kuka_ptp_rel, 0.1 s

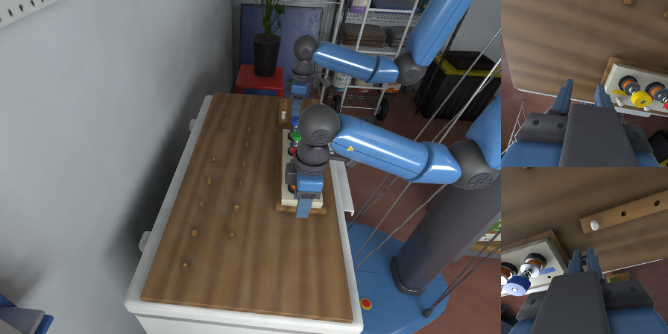R joints 1 3 101 0 -104 5, 453 -224 85, 0 -1 -100, -11 -99 1, 13. L joints 3 4 106 0 -111 0, 452 234 123, 0 0 -100, 5 -100 0, 44. Torso joints 815. Base. Camera 541 684 654, 5 -72 -69, -100 -10 2

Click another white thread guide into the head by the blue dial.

R: PTP_REL {A1 -3.65, A2 -1.25, A3 1.32, A4 0.00, A5 -0.06, A6 3.65}
R: GRIP(0.0)
